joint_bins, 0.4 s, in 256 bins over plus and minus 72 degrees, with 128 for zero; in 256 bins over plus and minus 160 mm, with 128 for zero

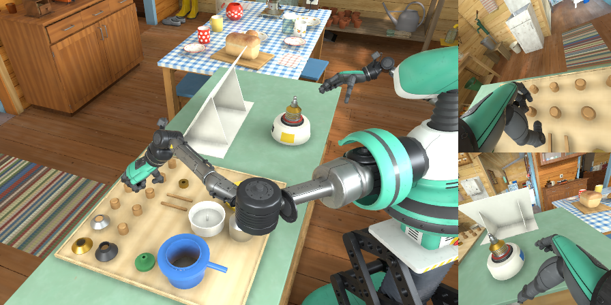R joints 67 37 -39 84 -84 63 -161, 612 -72 139, -27 71 -65, 92 39 4, 96, tips 15 -12 123, 21 106 124, 4 106 125, -13 107 122, -28 104 102. L joints 87 102 -76 84 66 -67 69, 413 716 87, 12 -10 -99, -22 -97 7, 28, tips 16 -17 107, 16 -76 108, 6 -44 75, -10 -40 66, -22 -39 59. Torso joints 166. Base. Camera -422 748 858, 73 -27 -63, -35 -94 0

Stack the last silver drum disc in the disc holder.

128 128 128 128 128 128 128 255 128 128 128 128 128 128 128 128 128 128 128 128 128 128 128 127 105 133 77 124 128 119 75 128 128 128 128 128 128 128 128 128 128 128 128 128 128 128 128 128 128 128
